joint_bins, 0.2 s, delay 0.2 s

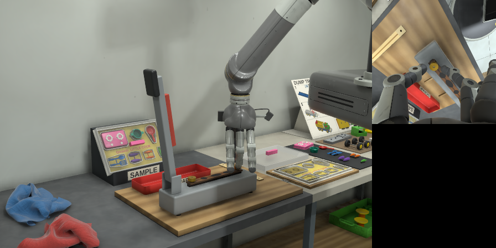R joints 14 62 41 109 124 -44 100, 529 164 125, 0 0 -100, -95 31 0, 33, tips 0 -29 176, 30 125 157, 0 27 178, -30 123 159. Torso joints 959. Camera -691 689 543, 93 -27 -23, -28 -96 1

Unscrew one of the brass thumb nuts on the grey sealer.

128 129 128 127 128 128 128 53 128 129 128 128 128 128 128 126 128 128 128 128 128
